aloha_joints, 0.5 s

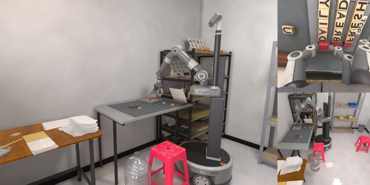R joints 2 39 -21 104 11 43 -24, 585 -185 92, 6 -2 -100, 91 -41 6, 28, tips 0 -27 176, 30 113 167, 0 24 178, -30 110 169. Torso joints 742. Base. Camera 27 1887 491, 37 -91 -17, -93 -37 -1
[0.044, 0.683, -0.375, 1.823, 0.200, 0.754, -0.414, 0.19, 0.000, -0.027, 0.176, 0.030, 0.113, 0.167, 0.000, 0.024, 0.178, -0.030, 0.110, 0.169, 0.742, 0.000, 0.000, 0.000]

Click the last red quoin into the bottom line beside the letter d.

[0.046, 0.703, -0.391, 1.837, 0.238, 0.728, -0.448, 0.09, 0.000, -0.024, 0.175, 0.030, 0.116, 0.164, 0.000, 0.019, 0.176, -0.030, 0.116, 0.164, 0.743, 0.000, 0.000, 0.000]
